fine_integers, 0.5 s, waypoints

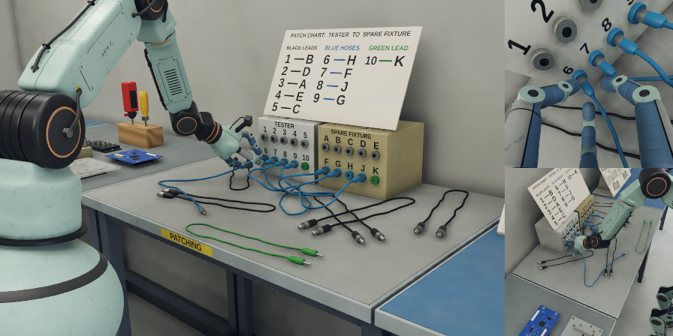R 639 180 54, 81 -15 -57, -59 -22 -78, 32, tips 0 -21 146, 22 12 148, -22 13 148. Base. Camera -370 -846 415, 67 69 -26, 71 -70 -4
63933,18040,5444,-18396,15916,-10906,3200,0,-2121,14650,2197,1248,14760,-2221,1257,14761,0,0,0

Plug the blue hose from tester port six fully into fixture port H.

52977,17357,10468,-12176,21183,-11806,2710,0,-2145,14678,1831,1086,14672,-1894,1100,14692,-22,-3,0
